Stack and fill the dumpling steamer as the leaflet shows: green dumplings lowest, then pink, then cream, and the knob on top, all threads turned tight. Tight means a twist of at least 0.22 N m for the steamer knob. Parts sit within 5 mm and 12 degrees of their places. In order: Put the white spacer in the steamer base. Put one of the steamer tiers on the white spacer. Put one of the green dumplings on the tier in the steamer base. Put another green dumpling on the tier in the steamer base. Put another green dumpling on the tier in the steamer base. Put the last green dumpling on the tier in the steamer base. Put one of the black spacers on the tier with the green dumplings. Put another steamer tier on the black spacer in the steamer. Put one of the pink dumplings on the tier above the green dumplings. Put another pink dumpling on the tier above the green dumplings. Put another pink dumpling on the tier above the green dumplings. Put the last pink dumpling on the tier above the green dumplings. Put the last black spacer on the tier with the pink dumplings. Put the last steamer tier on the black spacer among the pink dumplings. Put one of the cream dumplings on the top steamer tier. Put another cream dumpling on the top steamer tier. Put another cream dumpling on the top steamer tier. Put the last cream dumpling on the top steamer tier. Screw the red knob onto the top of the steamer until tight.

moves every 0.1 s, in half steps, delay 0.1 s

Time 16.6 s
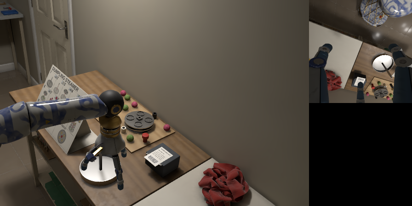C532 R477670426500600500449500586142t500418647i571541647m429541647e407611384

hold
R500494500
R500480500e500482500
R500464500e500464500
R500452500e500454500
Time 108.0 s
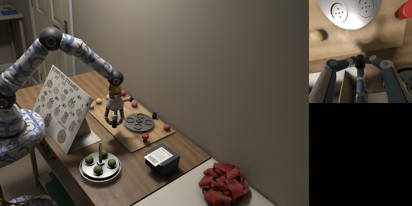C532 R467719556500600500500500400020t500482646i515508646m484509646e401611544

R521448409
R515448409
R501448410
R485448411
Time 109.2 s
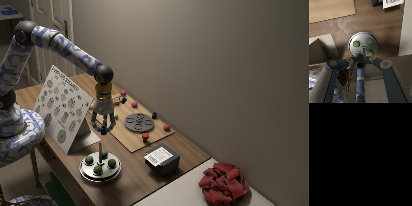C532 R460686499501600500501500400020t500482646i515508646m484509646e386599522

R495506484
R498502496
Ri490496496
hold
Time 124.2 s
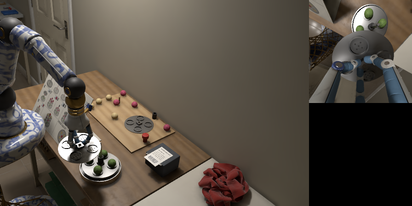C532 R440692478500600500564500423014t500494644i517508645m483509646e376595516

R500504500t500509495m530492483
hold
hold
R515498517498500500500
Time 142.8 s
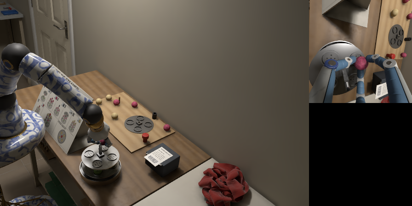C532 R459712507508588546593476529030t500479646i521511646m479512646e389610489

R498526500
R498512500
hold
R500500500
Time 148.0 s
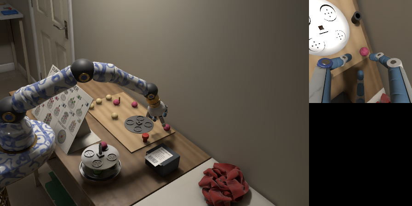C532 R526719568530588536595477479050t500467646i529516647m471517647e438631518

hold
hold
hold
hold
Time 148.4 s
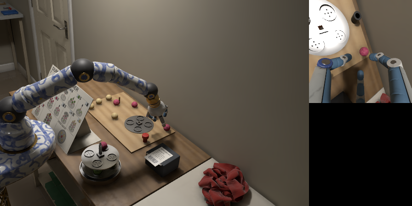C532 R526719568530588536595477479050t500467646i529516647m471517647e438631518

hold
hold
R511500509
R525500518
R538506527
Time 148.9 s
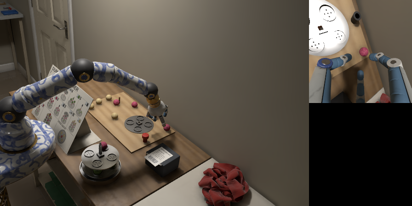C532 R527719569530588536595476479050t500467646i529516647m471517647e439632519

R542510531
R534516525
R521518516
R509512507
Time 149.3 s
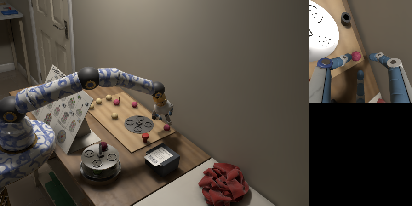C532 R535722575529589536595477480050t500467646i529516647m471517647e444646525

R502504502
hold
hold
R500518500
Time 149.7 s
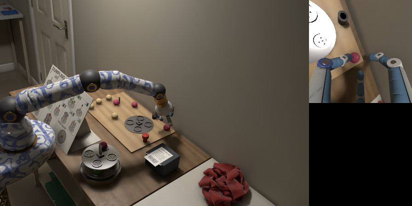C532 R536723576530588536595477479050t500467646i529516647m471517647e444646525

R500536498
R500546498
R500546500
R498540500
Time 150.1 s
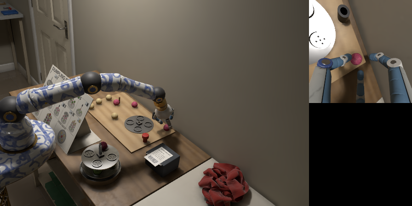C532 R536731575530588536595477479050t500467646i529516647m471517647e445650525

R500528500
hold
R500504500
hold
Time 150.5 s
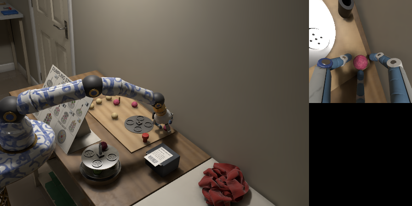C532 R536736575530588536595477479050t500467646i529516647m471517647e446652525

hold
Rt500502500i497499500m502499500
Rt500505500i495498500m504497500
hold
Rt500505500i495498500m504498500
Rt500505500i496497500m504498500
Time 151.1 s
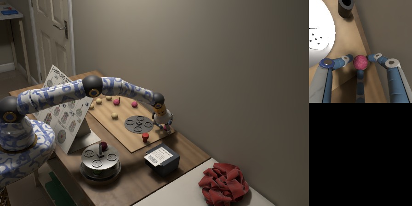C532 R536736575530588536595477479040t500472646i524514647m475514647e446652525

Rt500505500i496497500m504498500
Rt500505500i496497500m504498500
Rt500499500i499500500m502499500
Rt500503499i495497498m504497498
Rt500505497i492495496m507496496
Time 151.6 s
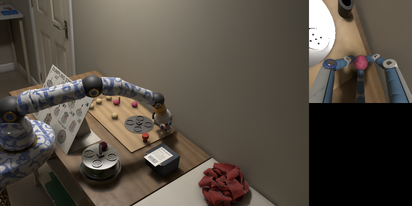C532 R536736575530588536595477479034t500475647i522512647m478513647e446652525

Rt500506498m507496497
R500496500t500506498
R498492498
R491482491
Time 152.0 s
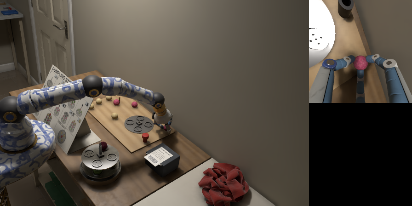C532 R536735575530588536595477479032t500476646i520512646m479512646e446652525

R482470478
R465460457500498500500
R451456438500496500500
R440456427500496502500
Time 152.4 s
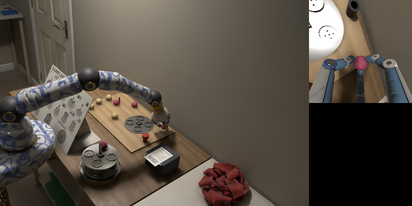C532 R530729569530588536595476480031t500477646i520512646m479512646e443642521

R436458423500496502500
R436460423500494502500
R436460423
R436460423500496504500
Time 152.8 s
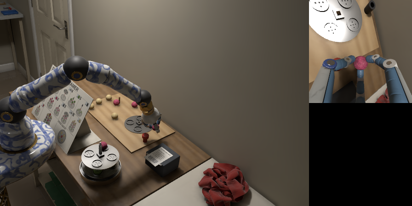C532 R515719551529588538595475483031t500477646i520511646m479512646e432620505

R434462423500494502500
R436462423500494502500
R436460423
R436460423500496504500
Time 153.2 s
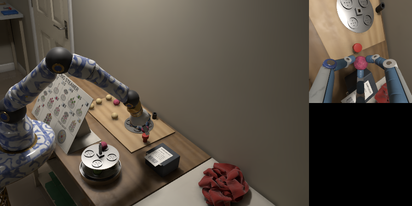C532 R502711535528588538596475486031t500477646i520511646m479512646e419609494

R436462423500494502500
R436462421500494502500
R436460423
R436460423502496502500
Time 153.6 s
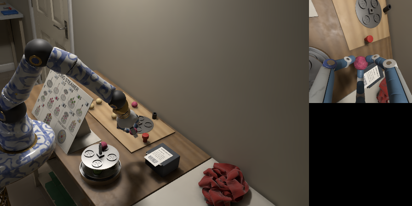C532 R490704520527588539596476489030t500477646i520511646m480512646e408603489

R436460423500494502500
R436460423500494502500
R436462423500494502500
R436466421
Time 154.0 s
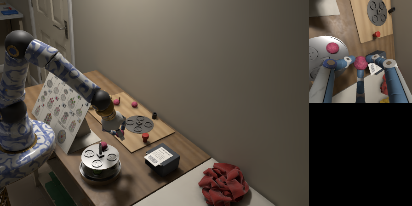C532 R474694502526588540597475492030t500477646i520511646m480512646e390595488

R434472421502496502500
R436492423500494502500
R441516429500494502500
R458546447e503508466
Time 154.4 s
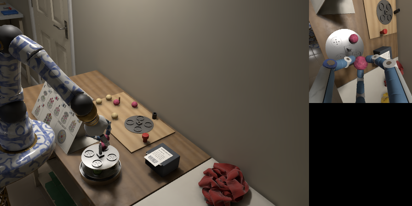C532 R461693486524588541597476495030t500477646i520511646m480512646e384593489

R475568466
R487566483t500505498i495496498
R494548496
R498524500
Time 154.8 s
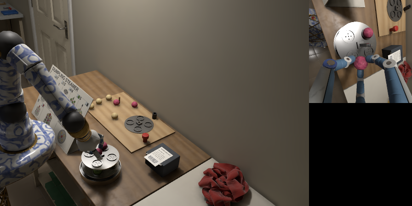C532 R457706481523588541597476496030t500477646i520511646m480512646e387596481

R500508500
hold
hold
R500518500
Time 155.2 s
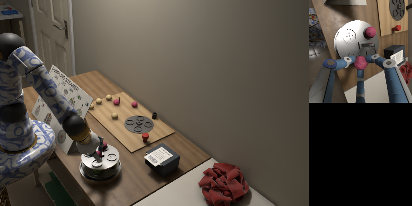C532 R457707481523588541597476496030t500477646i520511646m480512646e388596480

R498538502
R500544502
R500534500
R498520500
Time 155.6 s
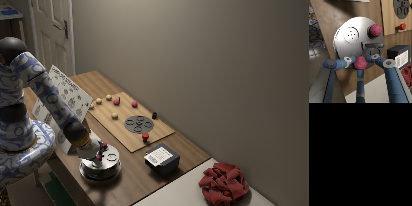C532 R457714482523588541597476496030t500477646i520511646m480512646e391598477

hold
hold
hold
hold
Rt500502499i497498499m502498499
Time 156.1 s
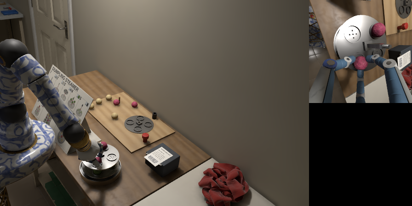C532 R457716481523588541597476496030t500477646i520511646m480512646e392599475

Rt500499500i499500500m501500500
R500498500i501500500m499501500
Rt500498500i502501500m499501500
Rt500498500i502501500m498501500
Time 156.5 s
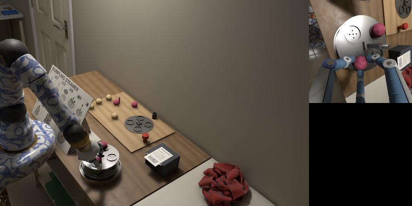C532 R457715481523588541597476496033t500476646i521512646m478513646e391599475

Rt500497500i503502500m497501500
Rt500491500i506504500m494503500
Rm494503500
hold
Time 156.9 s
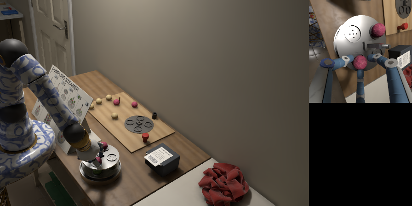C532 R457715481523588541597476496045t500469646i526515646m474515646e391599475

hold
R500488500i501501500
R500468502
R503442508
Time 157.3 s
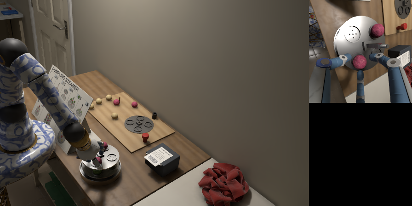C532 R457714481523588541597476496050t500467646i528516646m472516646e391599476

R509420519500498500500
R517418539500498502500
R527432566498498502500
R535456587498496502500
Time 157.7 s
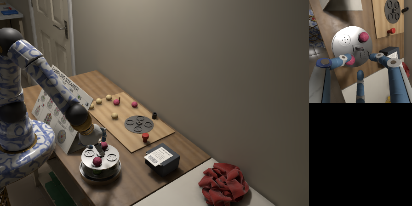C532 R460696490522589540597477497050t500466646i528517646m471516646e384593489

R541482596498496502500
R542502600498496502500
R544512602496496500500
R542516602496496500500
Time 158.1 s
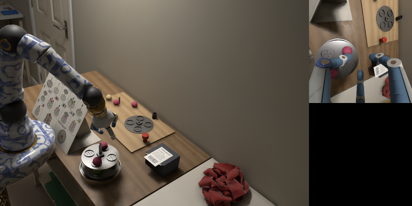C532 R468695508520590538598479500050t500466646i528517646m471516646e387593492

R540518601498496500500
R540518599498496500500e552518502
R542518602496498500500e558520509
R540518601496498500500
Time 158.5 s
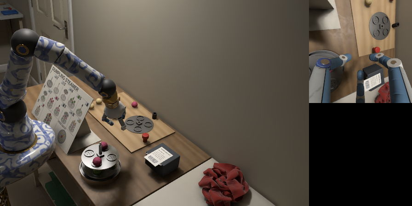C532 R477699532518592535598480504050t500466646i528517646m471516646e400597494

R536518603496496500500
R530518605498496502500
R526518606498498502500
R522518606496498500500
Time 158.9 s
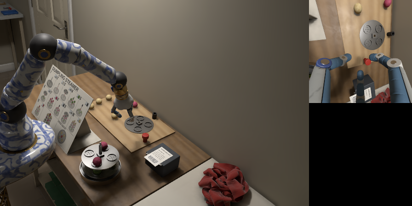C532 R483703552515593534598482507050t500466646i528517646m471516646e409601499

R518518608496496500500
R514518607496496500500
R512518607498496500500
R509518609498496500500
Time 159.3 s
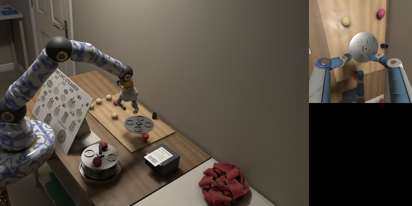C532 R486706574513594531598483510050t500466646i528517646m471516646e418608512

R507518609496496500500
R507518609496498500500
R505518609498498500500
R505520609498496502500
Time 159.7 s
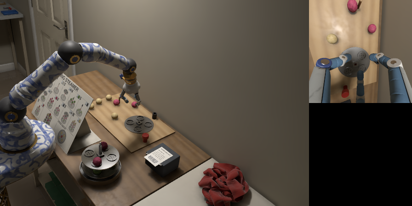C532 R488710598512595528598484513050t500466646i528517646m471516646e424617527

R508524607498496502500
R508532601498496500500
R507540593498498500500
R504544571498498500500
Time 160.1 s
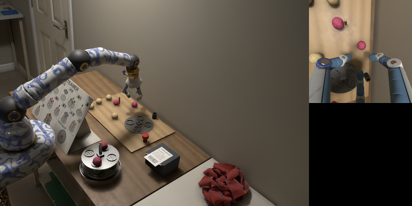C532 R489716620509596526598487516050t500466646i528517646m471516646e429633544

R503544538
R503532512
R500514502
R500504500
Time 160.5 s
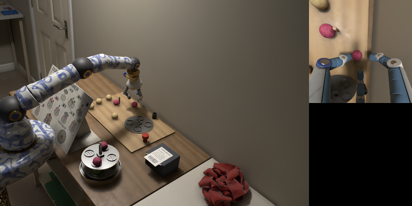C532 R489724627509596526598487517050t500466646i528517646m471516646e430646553

hold
hold
hold
R500516500
R498534502
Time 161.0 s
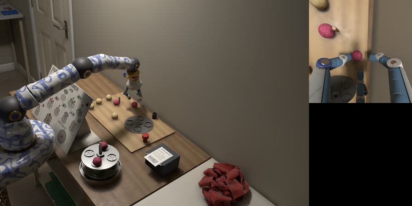C532 R489724627509596526598486517050t500466646i528517646m471516646e430647553

R498546502
R498546500
R500538500
R500528500
